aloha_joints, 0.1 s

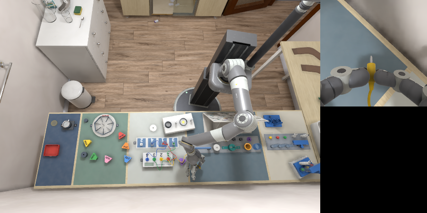R joints -13 76 -47 95 89 91 -85, 707 -67 896, 48 51 -71, 81 -58 13, 5, tips 0 -18 159, 30 96 175, 0 10 160, -30 96 176. Torso joints 899. Base. Camera 765 -396 2279, -33 -3 -94, -18 98 3
[-0.227, 1.331, -0.827, 1.650, 1.545, 1.584, -1.479, 0.03, 0.000, -0.018, 0.159, 0.030, 0.096, 0.175, 0.000, 0.010, 0.160, -0.030, 0.096, 0.176, 0.899, 0.000, 0.000, 0.000]

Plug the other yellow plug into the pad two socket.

[-0.288, 1.268, -0.889, 1.732, 1.558, 1.515, -1.292, 0.00, 0.000, 0.000, 0.147, 0.030, 0.095, 0.176, 0.000, -0.014, 0.143, -0.030, 0.095, 0.176, 0.898, 0.000, 0.000, 0.000]
